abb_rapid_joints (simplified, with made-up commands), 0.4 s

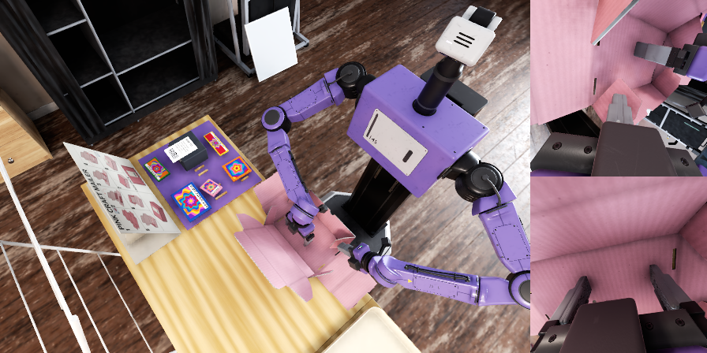R joints 61 25 93 96 -86 -101 103, 438 -34 815, 0 0 -100, 0 -100 0, 94. L joints 67 70 78 122 -61 -38 36, 363 115 861, 0 -73 -68, -1 -68 73, 0. Torso joints 788. Base. Camera 820 219 2000, -32 -38 -87, -79 62 2
T_ROB_R: MoveAbsJ [61.1,24.9,93.2,96.1,-85.7,-101.1,103.5], v10, fine, tool0;
T_ROB_R: g_MoveTo 94.0;
T_ROB_L: MoveAbsJ [67.0,70.3,77.9,122.1,-61.2,-37.9,36.1], v10, fine, tool0;
T_ROB_L: g_MoveTo 0.0;
Set_torso [787.8];
Set_base [0.0,0.0,0.0];

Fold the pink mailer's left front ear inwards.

T_ROB_R: MoveAbsJ [60.2,24.8,93.2,95.1,-86.5,-100.0,102.5], v10, fine, tool0;
T_ROB_L: MoveAbsJ [67.4,69.1,77.1,122.5,-63.3,-36.5,38.1], v30, fine, tool0;
